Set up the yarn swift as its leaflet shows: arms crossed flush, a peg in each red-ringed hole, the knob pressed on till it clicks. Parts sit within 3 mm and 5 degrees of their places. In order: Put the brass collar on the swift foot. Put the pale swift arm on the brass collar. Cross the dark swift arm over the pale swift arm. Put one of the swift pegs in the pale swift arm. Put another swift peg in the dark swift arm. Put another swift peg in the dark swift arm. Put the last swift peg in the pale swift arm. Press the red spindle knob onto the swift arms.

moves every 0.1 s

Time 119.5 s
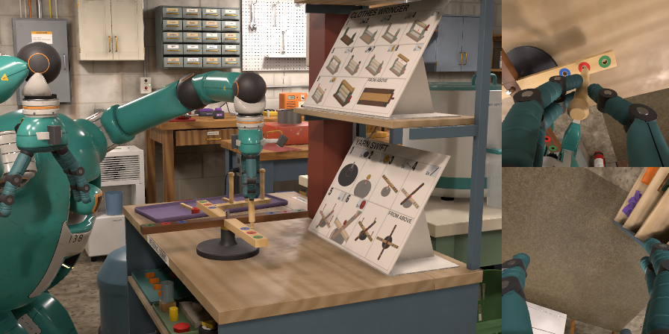C510 R406561517500600500565500576126t500425646i512574647m488574647e341535502 L496575601502600504503504400005t500511645i512489646m488488647e458521664

L500503500
hold
hold
L500502501501500502500
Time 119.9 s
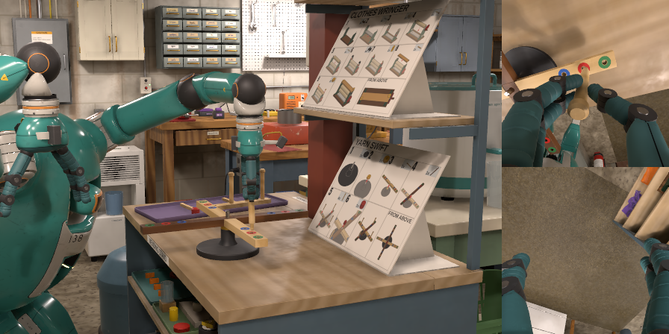C510 R406561517500600500565500576126t500425646i512574647m488574647e341535502 L496576601502600504503504400005t500511645i512489646m488488647e458521664

L500504501503500503500
L500505501
L500504500
L501505501
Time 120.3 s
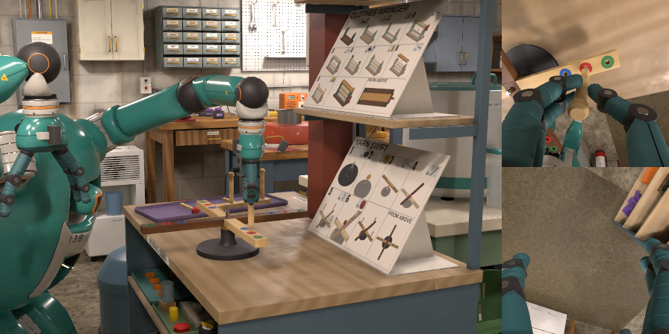C510 R406561517500600500565500576126t500425646i512574647m488574647e341535502 L495578601499600507503507400005t500511645i512489646m488488647e458523662

L501507500
L500509500
L499509500
L500506500
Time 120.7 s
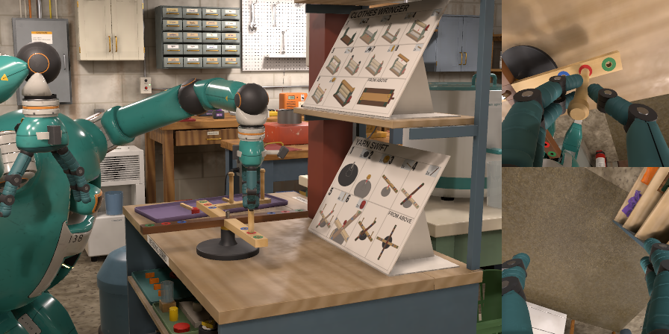C510 R406561517500600500565500576126t500425646i512574647m488574647e341535502 L495581602499600507503507400005t500511645i512489646m488488647e459524663

hold
hold
hold
Lt500499500m500501499
Lt500499500i500501500m500501500
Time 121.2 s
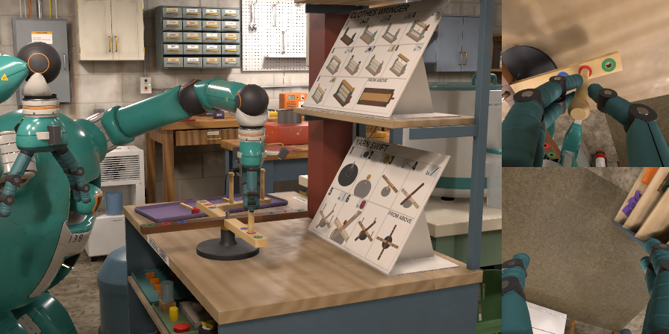C510 R406561517500600500565500576126t500425646i512574647m488574647e341535502 L496581602499600507503507400005t500511645i512489646m488488647e459524663

Lt500501500i500498500m500498500
Lt500503500i500497500m500497500
Lt500505500i500495500m500496500
Lt500509500i500492500m500492500
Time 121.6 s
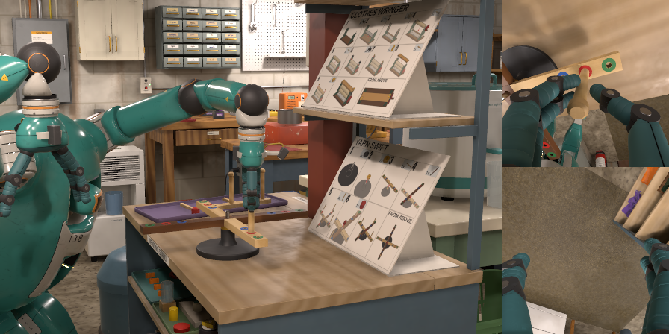C510 R406561517500600500565500576126t500425646i512574647m488574647e341535502 L496581602499600507503507400013t500515645i512485646m488484647e459524663

Lt500508500i500493500m500494500
hold
hold
Lt500501500
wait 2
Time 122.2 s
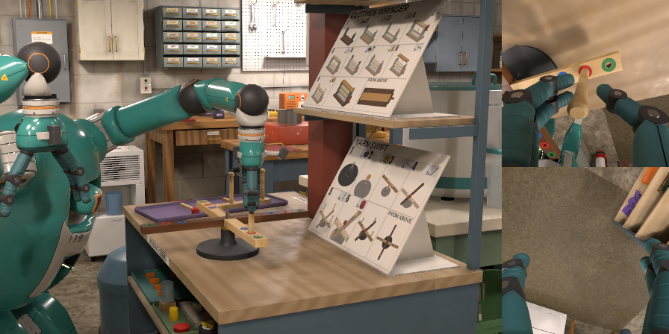C510 R406561517500600500565500576126t500425646i512574647m488574647e341535502 L496581602499600507503507400025t500522645i512480646m488479647e459524663

L500490501
L500478503
L499467507
L498463514
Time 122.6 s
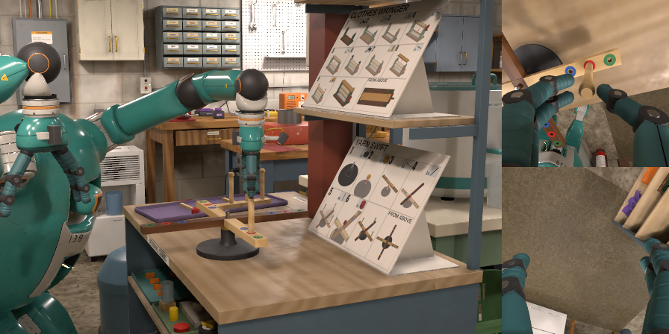C510 R406561517500600500565500576126t500425646i512574647m488574647e341535502 L495571604499600506503507400025t500522645i512480646m488479647e458521664

L497472531e501479533
L495486546499500500500e505479553
L495497554
L494501555
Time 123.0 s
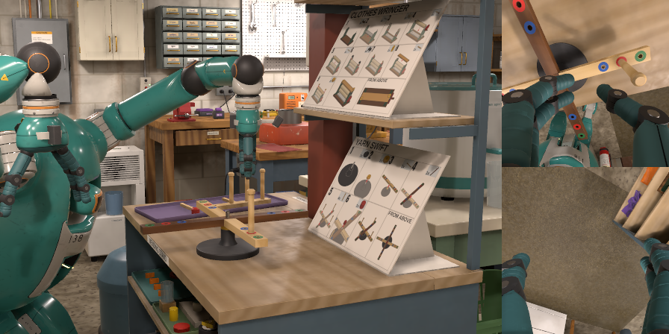C510 R406561517500600500565500576126t500425646i512574647m488574647e341535502 L493566623500600505503505400025t500522645i512480646m488479647e459512683

L494503555
L495503554500500501500
L495504554
L494504554e488501551
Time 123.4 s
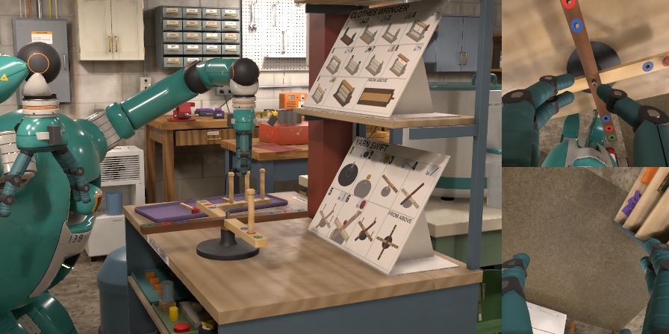C510 R406561517500600500565500576126t500425646i512574647m488574647e341535502 L491567647499600505503505400025t500522645i512480646m488479647e457512708

L494504555500500500500e484501550
L495503554499500500500e482505549
L495504554e481508546
L494504554e478508543
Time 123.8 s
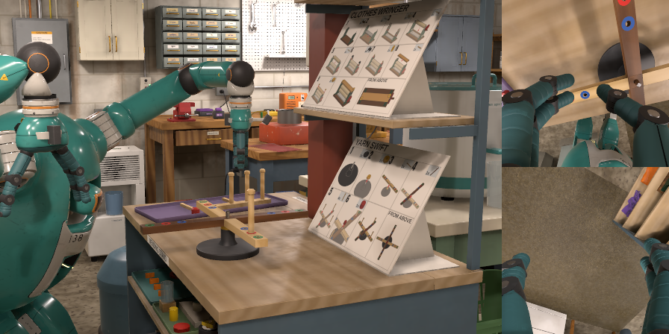C510 R406561517500600500565500576126t500425646i512574647m488574647e341535502 L488569671500600503503503400025t500522645i512480646m488479647e450514730

L494504554
L495504554
L495504555500500500500
L494504555
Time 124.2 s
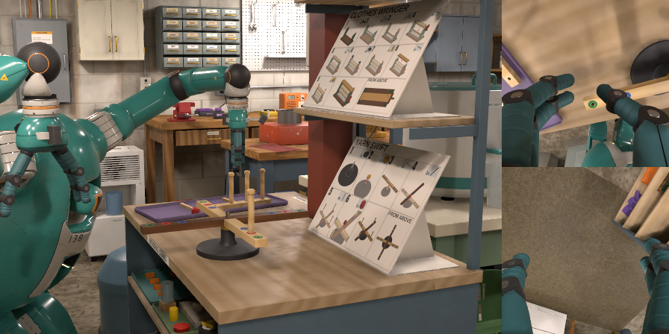C510 R406561517500600500565500576126t500425646i512574647m488574647e341535502 L485571695500600503503503400025t500522645i512480646m488479647e438520747

L494503554499500501500
L495503554
L495504554
L495504554
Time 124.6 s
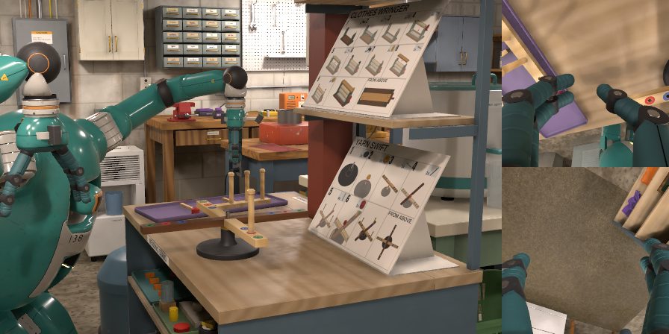C510 R406561517500600500565500576126t500425646i512574647m488574647e341535502 L483572718499600502503502400025t500522645i512480646m488479647e425526759

L494504554500500500500
L494504554
L494506554500500500500
L495508552
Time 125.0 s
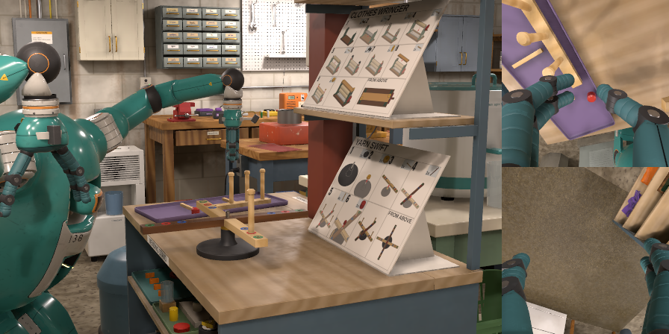C510 R406561517500600500565500576126t500425646i512574647m488574647e341535502 L480574742499600501503501400025t500522645i512480646m488479647e413531766

L496512544500500500500e482510508
L497516535e486510506
L498517519
L499516506
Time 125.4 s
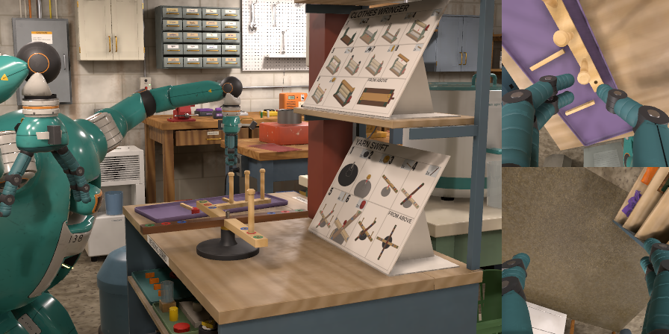C510 R406561517500600500565500576126t500425646i512574647m488574647e341535502 L478581754499600501503501400025t500522645i512479646m488479647e407535768

L500509500
L500503500
hold
hold
L500510499t500498500i500501500m500502500
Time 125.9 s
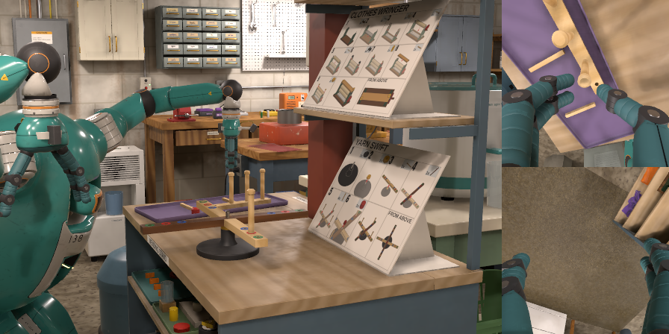C510 R406561517500600500565500576126t500425646i512574647m488574647e341535502 L478583754499600501503501400025t500522645i512480646m488479647e406535769

L500520499t500492497i500506498m500507498
L500525500t500497499i500502499m500503499
L500527500t500492497i500507498m500507498
L500524500t500501501i500500501m500500501
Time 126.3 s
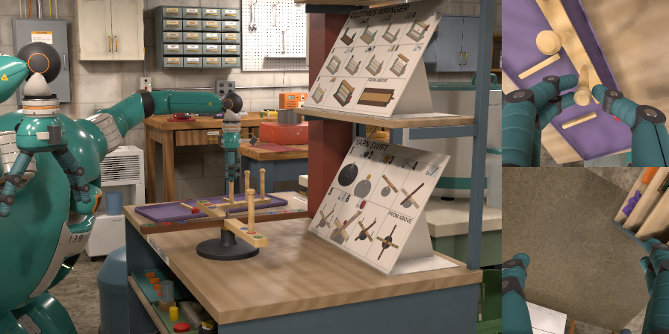C510 R406561517500600500565500576126t500425646i512574647m488574647e341535502 L478594754498600501503501400013t500515643i512485645m488485645e406535769

L500519500t500496499i500503499m500504499
L500510500t500504502i500497501m500496501
L500503500t500504502m500497501
hold
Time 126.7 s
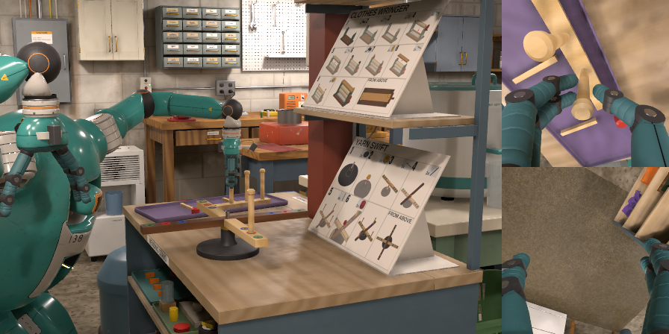C510 R406561517500600500565500576126t500425646i512574647m488574647e341535502 L478598754499600501503501400018t500518645i512483646m488483646e406535769

L499500500i500499501
Lt500496500i500502501m500504500
Lt500495500i500504501m500505500
Lt500495500i500505500m500505500
Lt500495500i500506500m500505500
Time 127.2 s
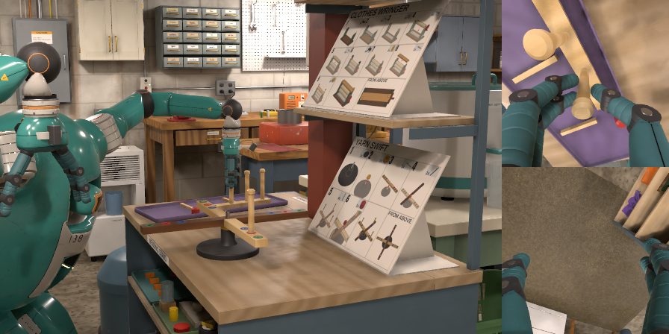C510 R406561517500600500565500576126t500425646i512574647m488574647e341535502 L478598754499600501503501400011t500514646i512485647m488487647e406535769

Lt500497499i500502499m500502499
Lt500497499i500503499m500502499
Lt500497499m500502499
hold
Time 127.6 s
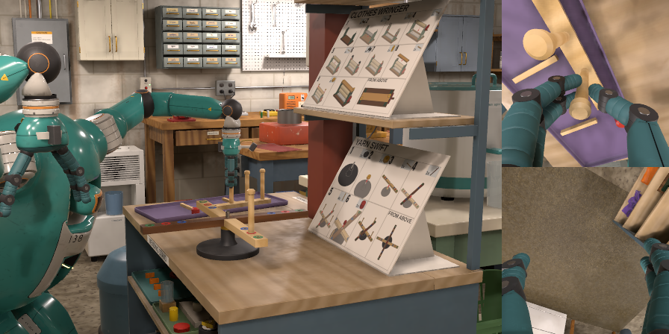C510 R406561517500600500565500576126t500425646i512574647m488574647e341535502 L478598754499600501503501400006t500511645i512488646m488489646e406535769

hold
L500493500
L500486500
L500482500
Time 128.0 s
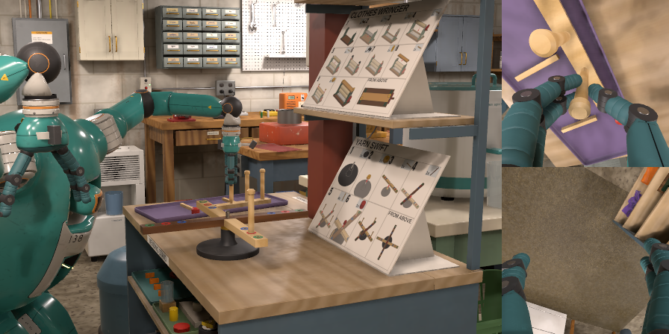C510 R406561517500600500565500576126t500425646i512574647m488574647e341535502 L478595754499600501503501400005t500511645i512488646m488489646e406535769

L500479498
L499473489
L498469478
L497473465
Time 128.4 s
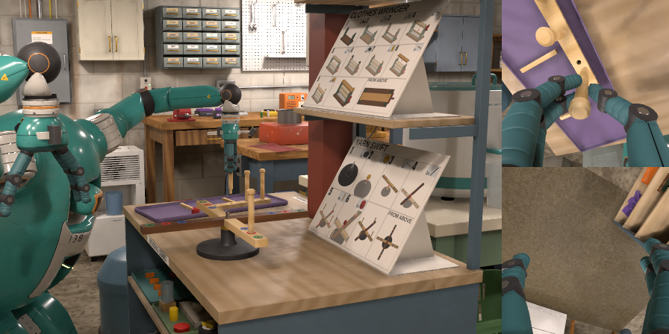C510 R406561517500600500565500576126t500425646i512574647m488574647e341535502 L478584749499600501503501400005t500511645i512488646m488489646e407534768

L497479454501500500500
L496486449
L495491448
L495494447
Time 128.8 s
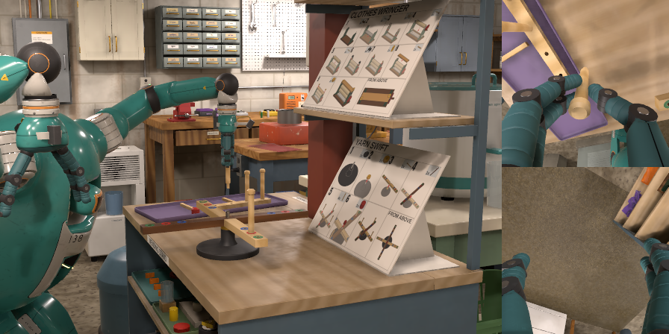C510 R406561517500600500565500576126t500425646i512574647m488574647e341535502 L476577728500600502503502400005t500511645i512488646m488489646e414531766

L495496447
L494496447500500500500e525486484
L493495447e526483481
L491494447e526483479
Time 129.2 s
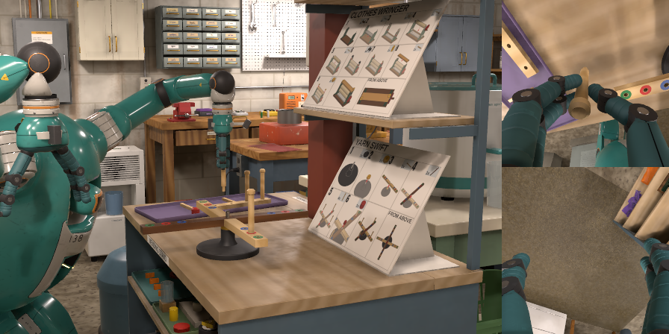C510 R406561517500600500565500576126t500425646i512574647m488574647e341535502 L474574705500600503503503400005t500511645i512488646m488489646e425525759

L490496448e526484477
L488495448500500500500
L486495448
L485495449
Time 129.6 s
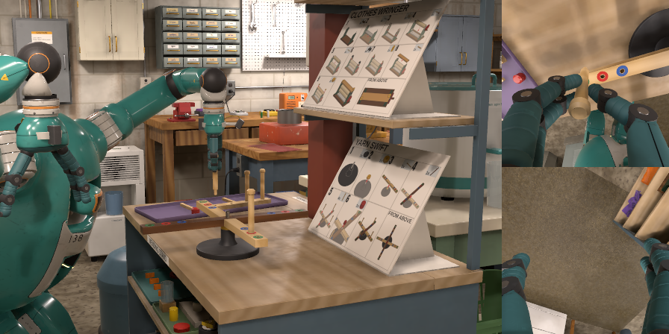C510 R406561517500600500565500576126t500425646i512574647m488574647e341535502 L469573682500600504503504400005t500511645i512488646m488489646e437518747

L483495450e522482466
L481495451e519480463
L480495451500500500500e518482460
L479495451e516484458
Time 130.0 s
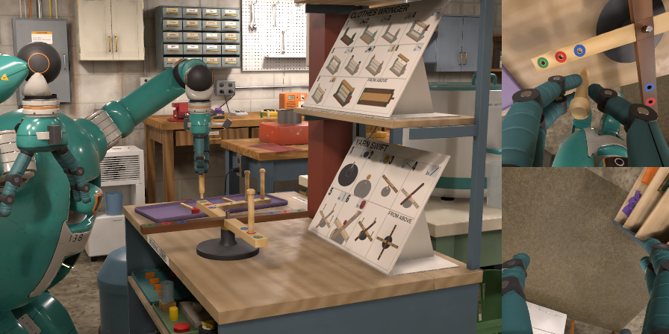C510 R406561517500600500565500576126t500425646i512574647m488574647e341535502 L461570660500600504503504400005t500511645i512488646m488489646e446510731

L478494451e513484456
L477495452e510484455
L477496452500500500500e508485453
L477498453e507490451
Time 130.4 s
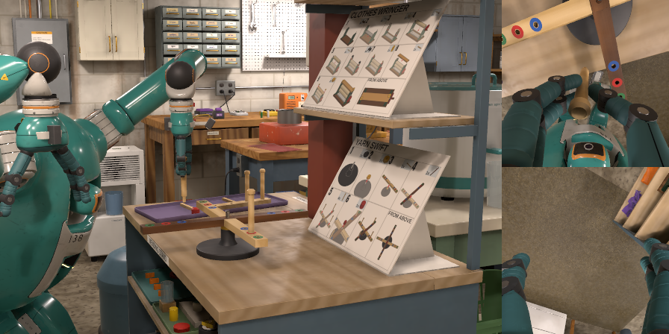C510 R406561517500600500565500576126t500425646i512574647m488574647e341535502 L451568639500600505503505400005t500511645i512488646m488489646e451503711

L479501454e509500453
L483508464e509506462
L488513476
L494515488
